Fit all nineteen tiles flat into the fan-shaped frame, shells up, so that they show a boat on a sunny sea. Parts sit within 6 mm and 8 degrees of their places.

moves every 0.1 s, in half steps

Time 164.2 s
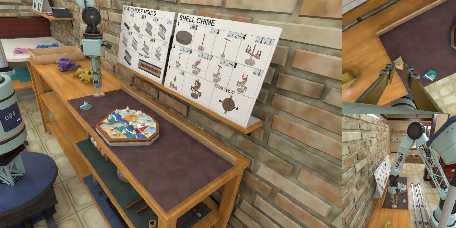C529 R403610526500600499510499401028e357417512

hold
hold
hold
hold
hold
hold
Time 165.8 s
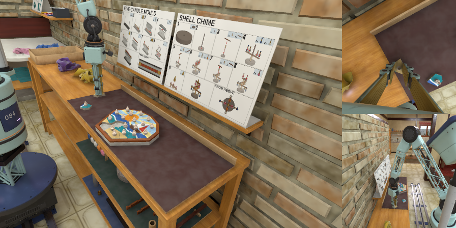C529 R404619526500600500509500400028e366423514

hold
R500500500499500498472
hold
R498500501500500500500
hold
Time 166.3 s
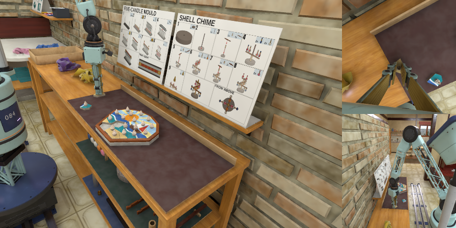C529 R404619526500600500509500400016e366423514

hold
hold
R500490500
R500474500
R502452493500502500500
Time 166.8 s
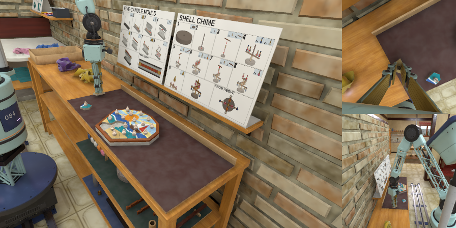C529 R404615526500600500508500400015e363421513

R508432482500506500500
R514428460501516502500
R525446434501532502500
R537470408499550503500
R542490389498564501500
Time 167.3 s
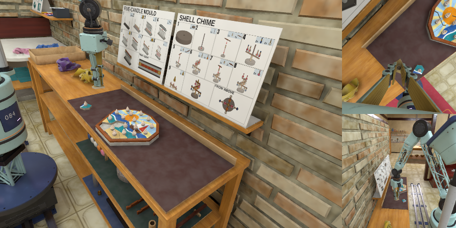C529 R410601509499600502478502402015e353413500

R545500379496570500500
R546502376496572500500
R546502376494574500500
R546502376494574500500
R546502376493574498500
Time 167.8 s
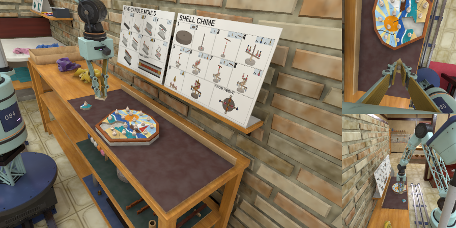C529 R422601476499600503421501439015e359416481

R546502376493574498500
R546502376494568500500
R546502376494558500500
R540514389495542498500
R533530409495526498500
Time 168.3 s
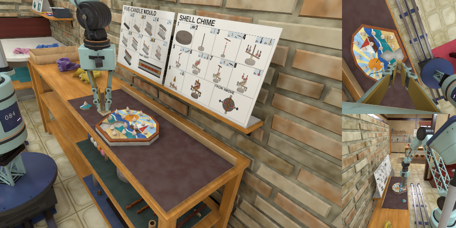C529 R434602445500600503401500487015e366422462

R523538439493512498500
R513536469493504498500
R504528488
R501520497
R500512500499500498500
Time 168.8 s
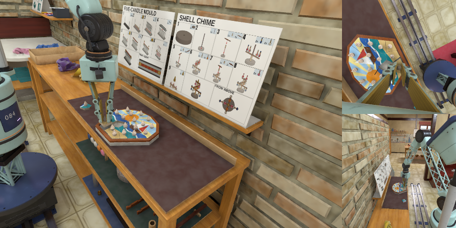C529 R436610439500600500400500491015e373427457

hold
hold
hold
R501500497
R500500496500498500500
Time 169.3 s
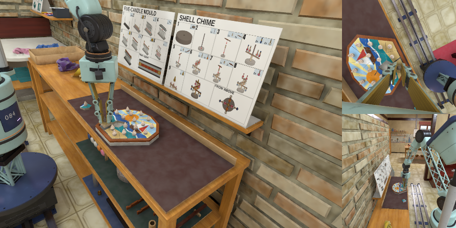C529 R436610438500600501400500491015e373428457

hold
hold
hold
R500502500
R499506498
R499510498
